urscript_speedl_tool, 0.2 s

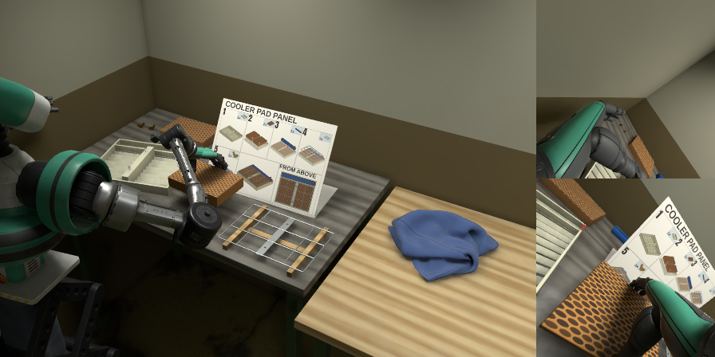R -210 999 1497, 13 99 -9, 57 0 82, 96, tips 15 -26 116, 21 119 116, 4 118 118, -12 118 116, -28 109 99. L -709 814 1653, 88 12 46, 47 -13 -87, 96, tips 15 12 123, 21 -106 124, 4 -106 125, -13 -107 122, -28 -104 102. Base. Camera 1923, 0 56 83, 100 1 0

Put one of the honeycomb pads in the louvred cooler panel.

speedl(in_tool([0.000, 0.000, 0.000, 0.00, 0.00, 0.00]), a=5) # right
rq_move(0) # right
set_thumb([0.002, 0.011, 0.005]) # right
set_index([0.000, -0.009, 0.004]) # right
set_middle([0.000, 0.000, 0.000]) # right
set_ring([-0.002, -0.007, 0.001]) # right
set_little([0.000, 0.000, 0.000]) # right
speedl(in_tool([0.000, 0.000, 0.000, 0.00, 0.00, 0.00]), a=5) # left
rq_move(0) # left
set_thumb([0.000, 0.000, 0.000]) # left
set_index([0.000, 0.000, 0.000]) # left
set_middle([0.000, 0.000, 0.000]) # left
set_ring([0.000, 0.000, 0.000]) # left
set_little([0.000, 0.000, 0.000]) # left
set_base([0.000, 0.000, 0.00])
